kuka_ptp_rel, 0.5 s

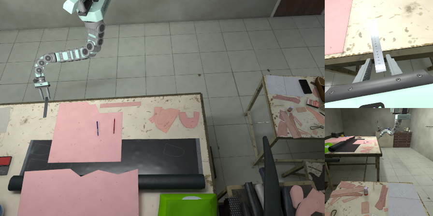R joints 22 14 29 14 -99 31 -60, 631 -407 86, 64 20 -74, 30 -95 0, 42. Torso joints 150. Base. Camera 1605 803 1797, -51 -9 -86, -14 99 -1

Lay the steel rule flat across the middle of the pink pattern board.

PTP_REL {A1 0.06, A2 -0.08, A3 0.00, A4 0.03, A5 0.13, A6 -0.04, A7 -0.03}
GRIP(1.8)
